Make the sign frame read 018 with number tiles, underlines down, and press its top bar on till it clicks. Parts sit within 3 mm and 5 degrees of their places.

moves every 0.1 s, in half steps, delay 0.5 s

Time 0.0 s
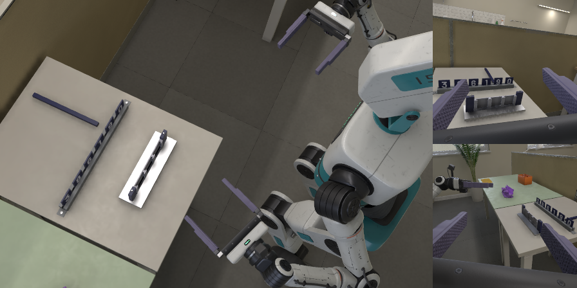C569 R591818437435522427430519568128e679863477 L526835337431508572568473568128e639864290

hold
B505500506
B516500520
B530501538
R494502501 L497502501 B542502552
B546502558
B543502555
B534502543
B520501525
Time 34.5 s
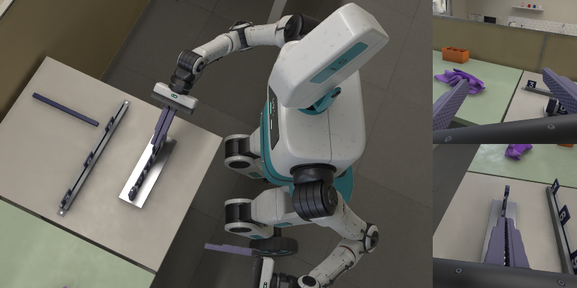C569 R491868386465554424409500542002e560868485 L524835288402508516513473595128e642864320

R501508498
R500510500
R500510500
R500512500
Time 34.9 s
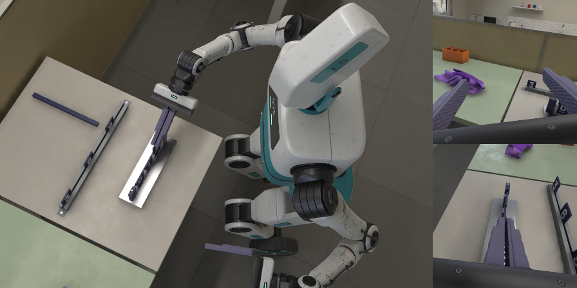C569 R491871386465555424409500542002e561868485 L524835288402508516513473595128e643864320

R500512500
R500510500
R500510500
R500510500
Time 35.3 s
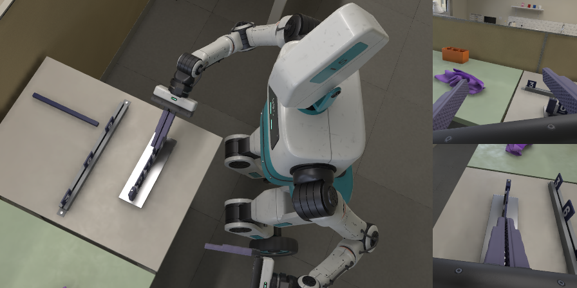C569 R491873386465555424409500542002e562868485 L524835288402508516513473595128e642864320

R500512500
R500512500
R500510500
R500508500
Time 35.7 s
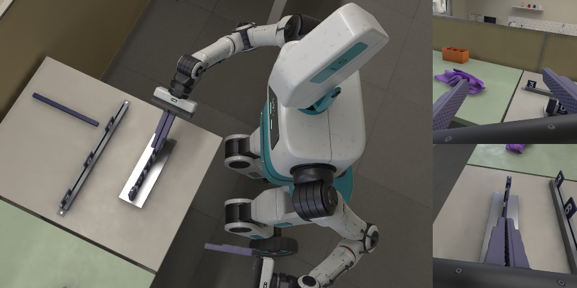C569 R491875386465555424409500542002e563869485 L524835288402508516513473595128e642864320

R500506500
hold
hold
R500502500500500500523
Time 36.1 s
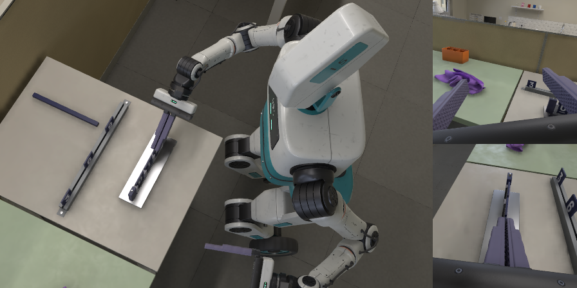C569 R491878386465555424409500542002e564869486 L524835288402508516513473595128e642864320

hold
hold
hold
hold
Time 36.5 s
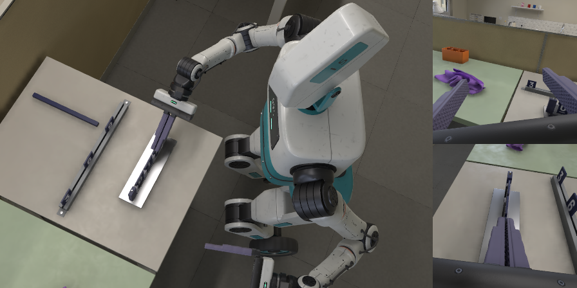C569 R491878386465555424409500542002e565870486 L524835288402508516513473595128e642864320

hold
R500490500500500500508
R500472500
R489456505500504500500
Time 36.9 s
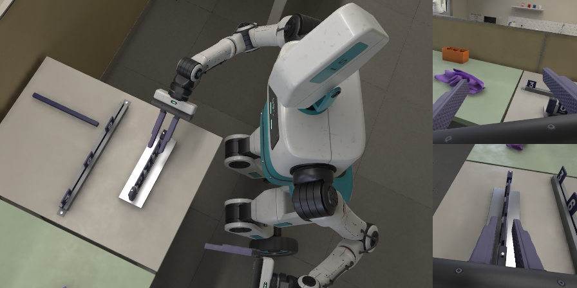C569 R491879386465555424409500542025e565870486 L524835288402508516513473595128e642864320

R472448512500512500500
R452458520500520500500
R436478526500528500500e485502480
R425492531500534500500
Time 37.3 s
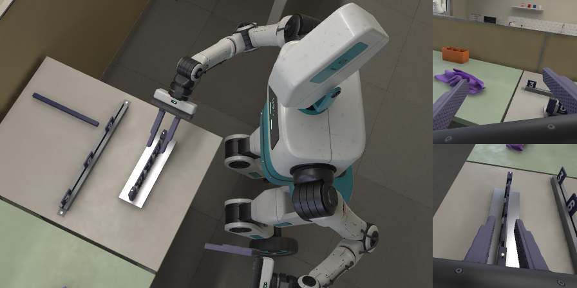C569 R491877386465555424409500542033e565870486 L524835288402508516513473595128e642864320

R423500534500536500500
R422500536500538500500
R421500538500538500500
R421498538500538500500
